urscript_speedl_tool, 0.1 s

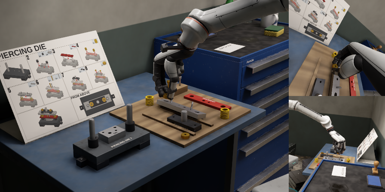R 72 554 1396, 0 100 0, -51 0 86, 15, tips 21 48 177, 34 83 178, 8 85 178, -14 58 81, -31 59 73. Base. Camera 645, 0 38 93, 100 1 0

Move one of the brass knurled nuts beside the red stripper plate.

speedl(in_tool([-0.237, -0.035, -0.012, 0.00, 0.00, 0.00]), a=5)
rq_move(254)
set_thumb([0.000, 0.000, 0.000])
set_index([0.000, 0.000, 0.000])
set_middle([0.000, 0.000, 0.000])
set_ring([0.000, 0.000, 0.000])
set_little([0.000, 0.000, 0.000])
set_base([0.000, 0.000, 0.00])
